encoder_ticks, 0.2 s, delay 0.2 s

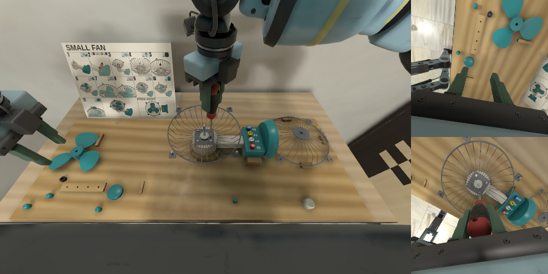R joints 137 15 -90 93 -74 93 -149, 479 -15 273, 1 1 -100, 73 -69 0, 33. L joints 105 77 -57 130 99 -106 -37, 370 353 227, -1 0 -100, 100 -1 -1, 46. Torso joints 365. Base. Head 0 55. Camera 201 0 516, 58 0 -82, 0 -100 0
3609,2221,1023,3103,1211,3108,357,33,3237,2923,1402,3527,3179,838,1627,46,365,0,0,2048,2049,2670

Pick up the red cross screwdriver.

3594,2232,1016,3127,1192,3089,367,0,3237,2923,1403,3527,3179,838,1627,46,365,0,0,2048,2049,2670
